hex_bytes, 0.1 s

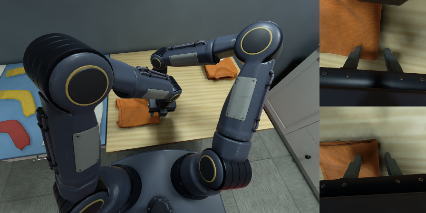R -28 603 420, -16 98 -7, 98 17 14, 50. L -9 603 308, -18 98 8, 98 17 14, 50. Base. Camera 654, 0 87 50, 100 0 0

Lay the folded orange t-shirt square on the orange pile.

80580583B7F67FD8038C67FA8088427F67FD8008B3800800800
